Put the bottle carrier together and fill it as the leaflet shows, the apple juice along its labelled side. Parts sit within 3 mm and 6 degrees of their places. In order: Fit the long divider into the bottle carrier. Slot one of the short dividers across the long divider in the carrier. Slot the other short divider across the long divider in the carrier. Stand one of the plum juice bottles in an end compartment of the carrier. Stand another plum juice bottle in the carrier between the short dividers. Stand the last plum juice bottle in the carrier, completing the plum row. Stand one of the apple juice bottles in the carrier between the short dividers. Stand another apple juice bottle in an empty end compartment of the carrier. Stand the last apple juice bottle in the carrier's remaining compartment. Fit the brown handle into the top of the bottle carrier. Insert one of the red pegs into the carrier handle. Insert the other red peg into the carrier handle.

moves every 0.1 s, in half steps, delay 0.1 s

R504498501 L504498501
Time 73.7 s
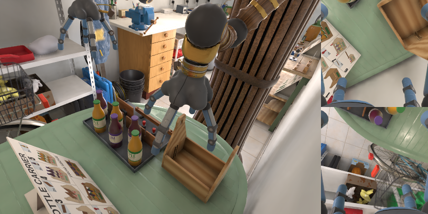C537 R427569443497600491411493456195t500390679i609500679m500609679r391500679e480522538 L518588347494600500556503583195t500610679i610500679m500390679r390500679e574540435

B499498500
B498492500
B496483500
B494474500
B492467500
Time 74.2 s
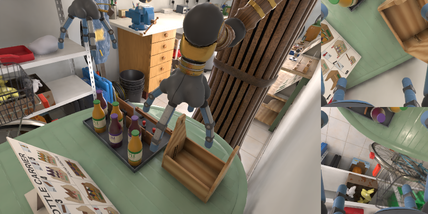C537 R425569448497600491411493456195t500390679i609500679m500609679r391500679e478522544 L516588353494600501556502583195t500610679i610500679m500390679r390500679e571540442

B490461500
L499498504 B489455500
R502498500 B488451500
B487448501
B486446501
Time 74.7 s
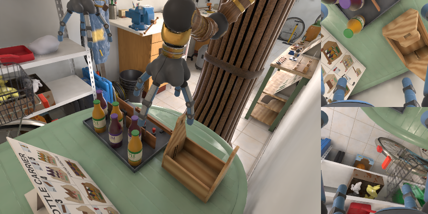C537 R414569473497600491411493456195t500390679i609500679m500609679r391500679e467522568 L504588378495600500556503583195t500610679i610500679m500390679r390500679e560540466

B486444500
B487445500
B487447500
B488450500
B489454500
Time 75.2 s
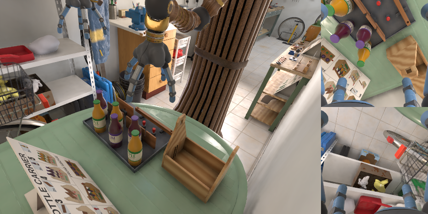C537 R401569501497600491411493456195t500390679i609500679m500609679r391500679e454522596 L492588406495600500556503583195t500610679i610500679m500390679r390500679e548540493

B490459500
B491466500
B493473500
B495481500
B498489500
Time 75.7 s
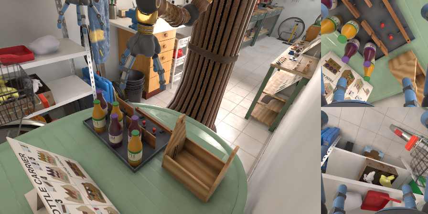C537 R394569517497600490411493456195t500390679i609500679m500609679r391500679e446522612 L484588422495600500555503583195t500610679i610500679m500390679r390500679e540540510

hold
hold
hold
hold
hold
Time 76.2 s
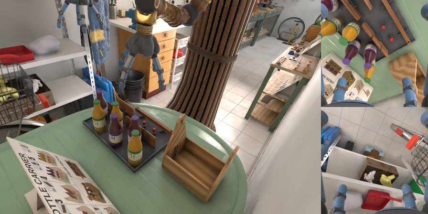C537 R393569517497600491411493456195t500390679i609500679m500609679r391500679e446522613 L484588422494600501556503583195t500610679i610500679m500390679r390500679e540540510

hold
hold
hold
hold
L509498497500504500500t500495500i495500500m500505500r505500500
